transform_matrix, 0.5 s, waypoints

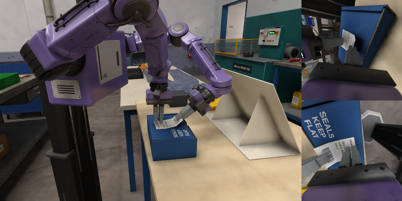R 311 5 100, -3 -1 -100, -94 -35 3, 9. L 390 38 102, -73 -28 -62, 58 22 -78, 0. Base. Camera 478 -678 413, -26 91 -31, 96 26 -4
right matrix: 0.353 -0.935 -0.030 0.311 -0.936 -0.353 -0.015 0.005 0.003 0.033 -0.999 0.100; gripper: 0.009
left matrix: -0.356 0.580 -0.733 0.390 0.935 0.225 -0.276 0.038 0.005 -0.783 -0.622 0.102; gripper: 0.000
base: 0.000 0.000 0.000

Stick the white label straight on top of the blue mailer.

right matrix: 0.353 -0.935 -0.029 0.313 -0.936 -0.352 -0.009 0.007 -0.002 0.030 -1.000 0.085
left matrix: -0.355 0.578 -0.735 0.390 0.935 0.223 -0.277 0.038 0.004 -0.785 -0.619 0.100
